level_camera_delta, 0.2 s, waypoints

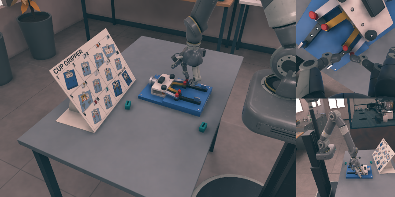R 200 681 1023, 0 100 0, -33 0 94, 23, tips 0 -25 158, 30 125 157, 0 21 160, -30 124 157. Base. Camera 750, 0 61 79, 100 0 0

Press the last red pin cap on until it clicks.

R500505500500500500501t500499500i500500500m500500501r500500500 B500500500
